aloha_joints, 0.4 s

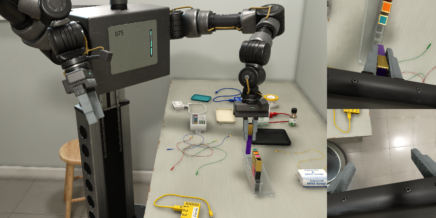R joints -15 132 23 143 -47 1 -65, 418 -348 1122, 43 6 -90, 73 -62 30, 110. L joints 98 30 -110 108 -63 -4 -57, 528 180 920, 14 -13 -98, -68 -73 0, 15. Torso joints 748. Camera 1172 -783 1500, -69 61 -39, 67 75 -1
[1.709, 0.527, -1.926, 1.876, -1.105, -0.076, -0.994, 0.14, -0.259, 2.309, 0.400, 2.499, -0.820, 0.020, -1.142, 1.00, 0.748]

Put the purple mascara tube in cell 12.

[1.715, 0.368, -1.911, 1.746, -1.112, -0.026, -0.951, 0.00, -0.257, 2.308, 0.399, 2.496, -0.820, 0.023, -1.144, 1.00, 0.747]
